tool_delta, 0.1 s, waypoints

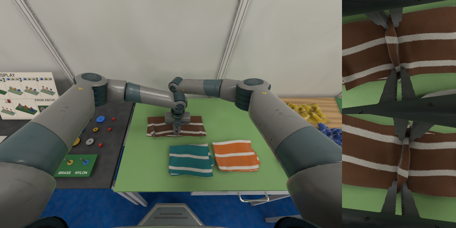R 31 652 553, 0 100 0, -100 0 -1, 11. L 33 650 429, 0 100 1, 100 0 1, 10. Base. Head 0 48. Camera 1466, 0 75 67, 100 0 0

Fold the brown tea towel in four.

R500500503500501500495 L499500503500499501496 B500500500 E501500
